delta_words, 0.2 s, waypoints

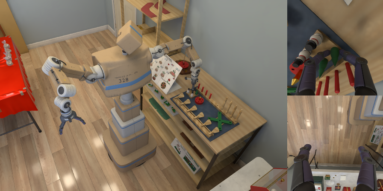R -423 1072 751, 0 100 0, 85 0 52, 126, tips 0 -74 146, 0 74 147. L 499 1378 1428, 9 100 -2, 24 0 97, 22, tips 0 19 146, 0 -20 147. Base. Camera 1417, 1 72 70, 100 -2 0

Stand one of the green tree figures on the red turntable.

R right 0 L right 0 close 17t500484493i500523490 B500500500
